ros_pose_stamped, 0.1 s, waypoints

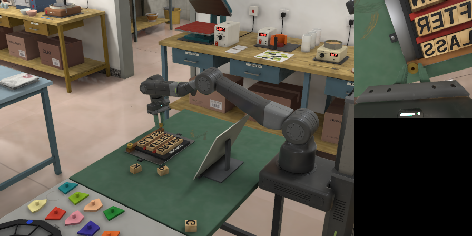R 809 -31 51, -11 2 -99, 21 98 0, 27. Base. Camera -430 1477 1024, 54 -72 -43, -81 -59 -2
pose: {position: {x: 0.8090, y: -0.0315, z: 0.0513}, orientation: {x: -0.105, y: -0.993, z: -0.006, w: 0.054}}
gripper: {position: 0.0271}
base: {forward: 0.0000, left: 0.0000, turn_left: 0.000}

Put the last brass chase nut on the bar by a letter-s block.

pose: {position: {x: 0.8092, y: -0.0311, z: 0.0505}, orientation: {x: -0.106, y: -0.993, z: -0.004, w: 0.050}}
gripper: {position: 0.0181}
base: {forward: -0.0001, left: -0.0004, turn_left: 0.000}
